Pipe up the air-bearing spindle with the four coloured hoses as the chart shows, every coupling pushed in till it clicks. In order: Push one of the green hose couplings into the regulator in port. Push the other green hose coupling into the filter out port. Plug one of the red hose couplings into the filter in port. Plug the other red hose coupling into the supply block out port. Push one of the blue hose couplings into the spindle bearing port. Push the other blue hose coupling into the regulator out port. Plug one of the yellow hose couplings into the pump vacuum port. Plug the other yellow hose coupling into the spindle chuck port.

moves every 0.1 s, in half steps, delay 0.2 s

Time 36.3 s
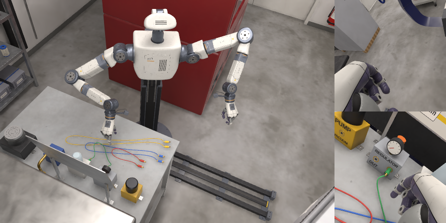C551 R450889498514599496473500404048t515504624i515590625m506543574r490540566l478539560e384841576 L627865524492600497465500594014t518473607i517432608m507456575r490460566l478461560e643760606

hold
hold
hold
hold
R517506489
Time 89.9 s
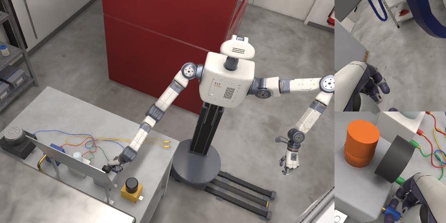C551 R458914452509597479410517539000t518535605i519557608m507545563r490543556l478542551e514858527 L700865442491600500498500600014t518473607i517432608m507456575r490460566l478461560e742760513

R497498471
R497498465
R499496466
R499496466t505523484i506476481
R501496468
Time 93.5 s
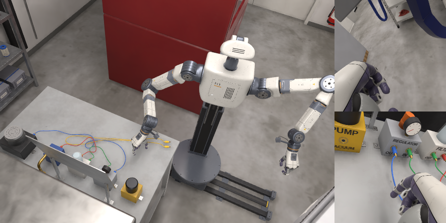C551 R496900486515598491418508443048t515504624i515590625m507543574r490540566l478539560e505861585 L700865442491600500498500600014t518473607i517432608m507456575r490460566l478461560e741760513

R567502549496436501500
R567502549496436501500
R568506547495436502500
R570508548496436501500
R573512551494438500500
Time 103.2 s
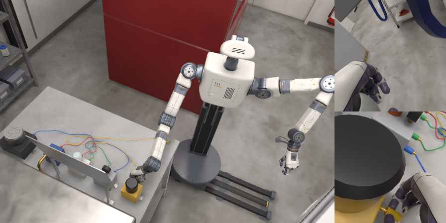C551 R492914437508597477410517541001t518535606i519556608m507545563r490543556l478542551e533864519 L700865442491600500498500600014t518473607i517432608m507456575r490460566l478461560e741760513

R498498493
hold
hold
hold
hold
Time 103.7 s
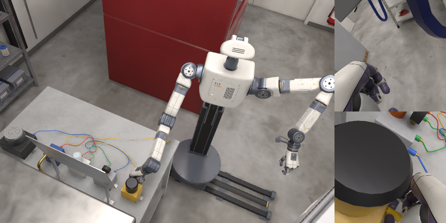C551 R491914436509597477410518541001t518535606i519556608m507545563r490543556l478542551e533863517 L700865442491600500498500600014t518473607i517432608m507456575r490460566l478461560e741760513

R500498489
R498498482t504522486
R497498473
R496498469
R496494469
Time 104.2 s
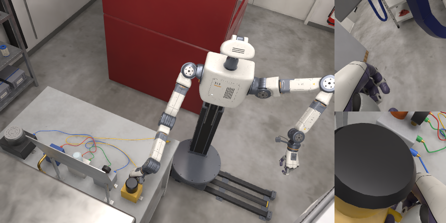C551 R491914435509597478410518541001t518535606i519556608m507545563r490543556l478542551e533862516 L700865442491600500498500600014t518473607i517432608m507456575r490460566l478461560e741760513

R497494467t504523484i506475480
hold
hold
hold
hold
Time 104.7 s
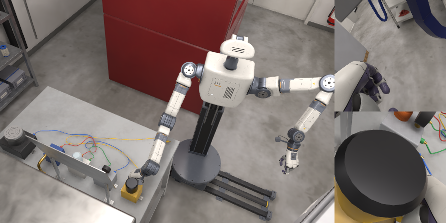C551 R490914433509597478411517542000t516536605i518557608m507545563r490543556l478542551e533859512 L700864442491600499498500600014t518473607i517432608m507456575r490460566l478461560e741760513

R500498487
R501500498
R501500503
R502500505
R502500505
hold
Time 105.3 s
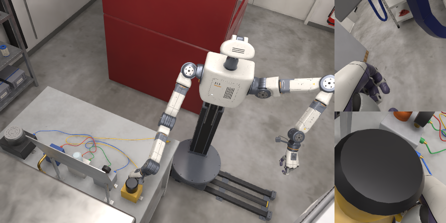C551 R490914433508597477410518541000t517536605i518557608m507545563r490543556l478542551e533860514 L700865442491600500498500600014t518473607i517432608m507456575r490460566l478461560e742760513

hold
Rt502518488i504479486
R502502501t500507496i501492496
R501500503t500499500i500501500
R501500503t500497501i500503500
R501500503t500495500i500504499
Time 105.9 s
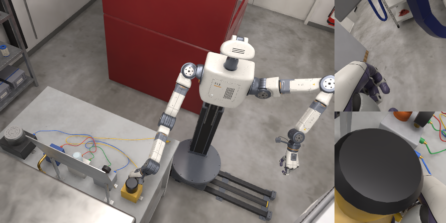C551 R490914433509597477410518541001t517535606i519557609m507545563r490543556l478542551e533861515 L700865441491600500498500600014t518473607i517432608m507456575r490460566l478461560e742760513

R501496503t500490500i499510499m500499505r500498503l500499501
R511486512t500491500i499509499m500498507r500497504l501498505
R524474521500498500500t500497500i499505499m500498507r500498506l500499504
R558462533502492501500i499500500m500500506l500499502e509538546
R590454540501482503500t500502500i500499500l500500502
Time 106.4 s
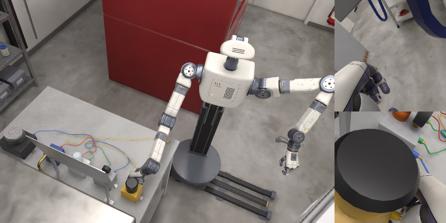C551 R491913434509597477410518541016t517525606i518567608m507544567r490541559l478540553e533862515 L700865442491600500498500600014t518473607i517432608m507456575r490460566l478461560e742760513

R615458541501468504500i500499500m500500503r500500502
R625466536501458504500t500501500r500500502
R627476530502452505500r500500502l501500502
R627482526502448505500r500500502e519528547
R626488521502444505500e514522545
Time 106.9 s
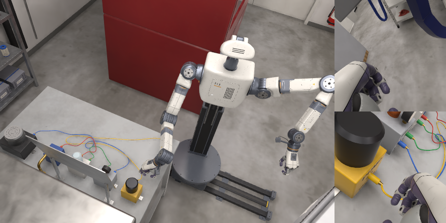C551 R511904443510597479404515524014t517526606i517567608m507543574r490540564l478540557e537872528 L700865442491600500498500600014t518473607i517432608m507456575r490460566l478461560e741760513

R624490521501442504500l500500501e511518540
R623494518500442506500e511516534
R621496517498444506500e511514529
R620498515498444506500e510510525
R622498515498442506500e510508520
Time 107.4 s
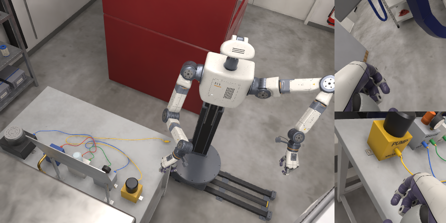C551 R541901449513598485403509480013t517527606i517567608m507543574r490540566l478540559e541878539 L700865442491600500498500600014t518473607i517432608m507456575r490460566l478461560e741760513

R622502515498442506500e509506516
R622504515496444505500e509506510
R624506514497444503500
R626508515495444502500
R622512514495450502500
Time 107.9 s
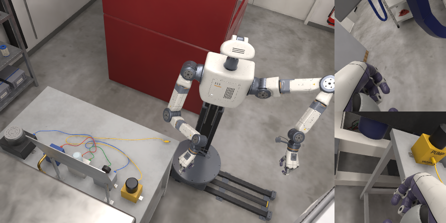C551 R569900453513599489422504438013t517527606i517567608m507543574r490540566l478540559e543879543 L700865442491600500498500600014t518473607i517432608m507456575r490460566l478461560e742760513

R617516512496458501500
R590518509497474501500e527502490
R557518505
R525512500500498500500
R508506501
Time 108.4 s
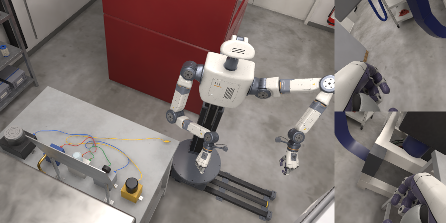C551 R597903457514599491450500414013t517527606i517567608m507543574r490540566l478540559e549881543 L700865442491600500498500600014t518473607i517432608m507456575r490460566l478461560e741760513

hold
hold
hold
B499498501
B498493503
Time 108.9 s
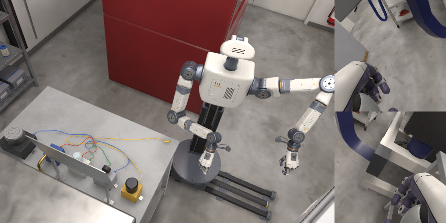C551 R600905457514599491450500413013t517527606i517567608m507543574r490540566l478540559e551881542 L700865442491600500498500600014t518473607i517432608m507456575r490460566l478461560e741760513

B498486507
B497478512
B494471516
B492464519
B491458522
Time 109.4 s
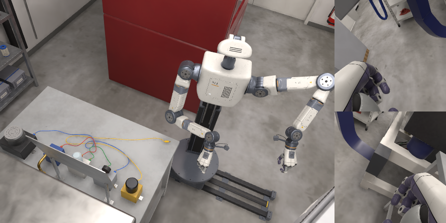C551 R597905459514599492453500412013t517527606i517567608m507543574r490540566l478540559e547881543 L697865446491600500496500600014t518473607i517432608m507456575r490460566l478461560e738760518

B490451525
B487446528
B484442531
B483438533
B480434535
